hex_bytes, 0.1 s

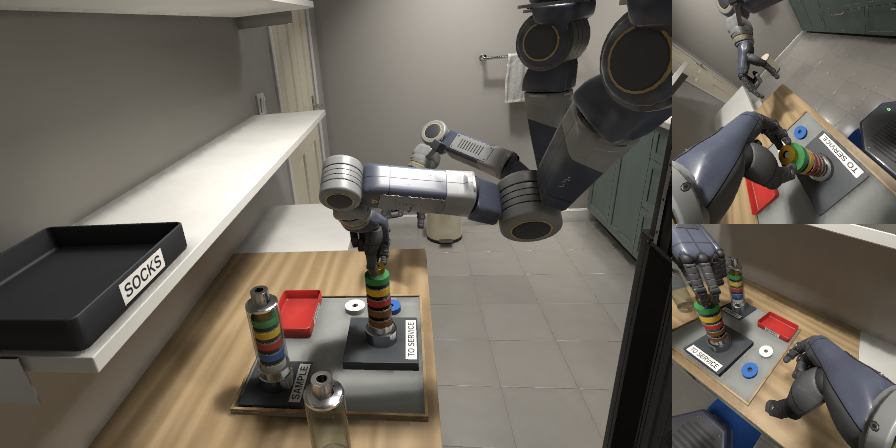R 120 451 995, 3 91 -42, -100 0 -6, 44, tips 15 7 125, 16 87 126, 6 44 74, -10 40 66, -21 39 60. L 36 425 764, 0 100 0, -32 0 -95, 29, tips 15 -25 124, 24 -69 125, 6 -69 125, -10 -40 66, -21 -39 60. Base. Camera 632, -4 40 92, 99 10 0

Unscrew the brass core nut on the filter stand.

8008008008008008008AC8008008008008008008008008008008008008008008007FA8028047FD7FC7EFE8981974B79B7F18557CF8008537CF80080D7F380080D7F3800800800
